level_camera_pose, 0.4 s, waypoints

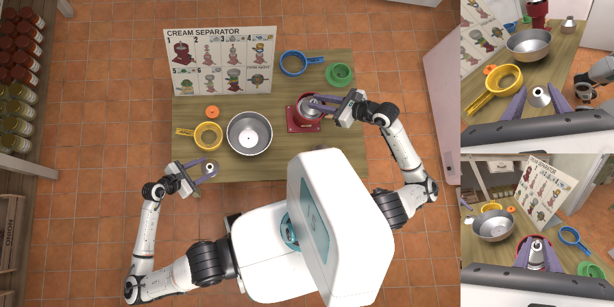R 302 1049 438, -63 64 44, 57 0 82, 28. L -92 1187 224, 63 64 44, 57 0 -82, 56. Base. Camera 1979, 0 97 23, 100 0 0
R575762360437564544557500582028 L477797306563564544557500418056 B500500500

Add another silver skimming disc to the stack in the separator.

R575765360437564544558500582047 L478800307563564544557500418016
